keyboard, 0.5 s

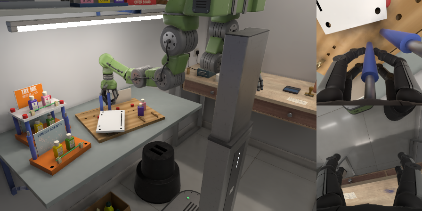R 643 551 1480, 0 100 0, -60 0 80, 126, tips 18 -74 147, 18 74 147, -18 74 147, -18 -74 147. L -281 602 1280, 0 100 0, -99 0 13, 12, tips 18 14 146, 18 -14 146, -18 -5 143, -18 5 143. Base. Camera 677, 1 44 90, 100 -2 0

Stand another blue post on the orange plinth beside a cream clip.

L> d17 r77 s23 q10 x12 thumb 0 1 1 index 0 -2 1 middle 0 -2 1 ring 0 1 1
